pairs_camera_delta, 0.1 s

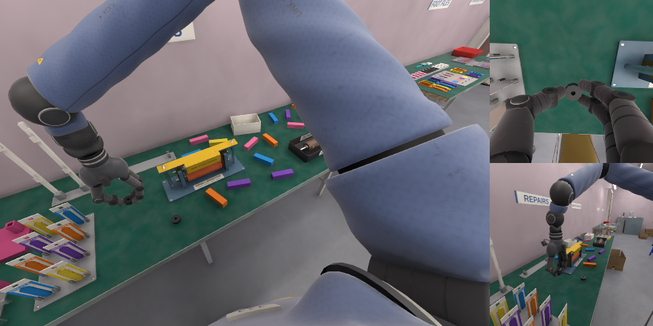R -392 118 608, -1 71 71, 87 -34 36, 20, tips 0 -21 176, 15 21 178, -15 22 178. Base. Camera 1371, 0 -71 -71

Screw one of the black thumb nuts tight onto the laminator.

position x=+39 y=-57 z=-6 rotation rx=+0.0 ry=-13.8 rz=-14.5 grip=-14 thumb thumb_x=+0 thumb_y=+19 thumb_z=-8 index index_x=+0 index_y=-16 index_z=-6 middle middle_x=+0 middle_y=-17 middle_z=-6 | base forward=+0 left=+0 turn_left=+0.0
